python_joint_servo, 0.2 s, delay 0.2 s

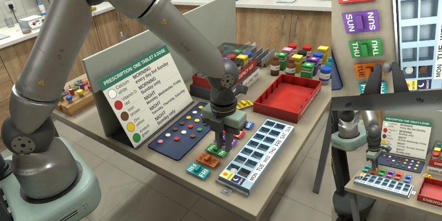R joints 28 31 -1 110 1 39 -41, 463 -234 882, 0 1 -100, 20 -98 -1, 17. Torso joints 504. Camera 1 -662 1412, 47 71 -53, 78 -61 -13
arm.servo_j([0.495, 0.541, -0.015, 1.917, 0.018, 0.688, -0.718])
arm.gripper.move(0.017)
torso.move(0.504)

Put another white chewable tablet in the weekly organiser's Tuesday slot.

arm.servo_j([0.549, 0.641, -0.016, 1.795, 0.018, 0.707, -0.772])
arm.gripper.move(0.015)
